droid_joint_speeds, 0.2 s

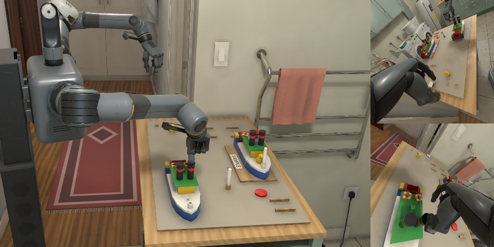R joints 72 117 -79 128 126 -43 -37, 454 -337 1021, 0 0 -100, 63 77 0, 18, tips 17 22 107, 26 70 109, 6 44 75, -13 41 67. L joints 114 106 -103 116 132 -61 -36, 499 296 1131, -2 0 -100, -50 87 1, 19, tips 16 -22 124, 26 -71 125, 6 -44 75, -13 -40 66. Torso joints 664. Base. Camera -42 -1426 1711, 35 84 -42, 93 -37 4

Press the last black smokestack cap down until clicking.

[-0.07, -0.04, -0.05, -0.01, -0.04, 0.09, -0.04, 0.81, 0.000, 0.000, 0.000, 0.000, 0.000, 0.000, 0.000, 0.000, 0.000, 0.000, 0.000, 0.000, 0.00, -0.01, 0.00, -0.01, 0.00, 0.00, 0.00, 0.80, 0.000, 0.000, 0.000, 0.000, 0.000, 0.000, 0.000, 0.000, 0.000, 0.000, 0.000, 0.000, 0.000, 0.000, 0.000, 0.00]
